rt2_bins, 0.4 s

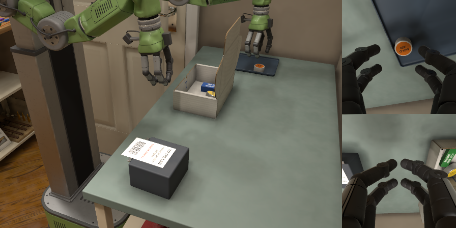R 437 -177 168, 17 1 -98, 0 100 1, 4, tips 19 -10 147, 18 10 147, -18 10 147, -18 -10 147. L 642 335 89, 10 -6 -99, 36 93 -2, 59, tips 19 38 146, 18 -38 147, -18 -38 146, -18 37 147. Base. Camera 775 -932 597, -31 77 -55, 93 38 0

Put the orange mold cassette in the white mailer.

0 128 128 128 128 128 128 247 128 128 128 128 128 128 128 128 128 128 128 128 131 130 128 128 128 127 135 128 128 128 128 128 128 128 128 128 128 128 128 128 128 128
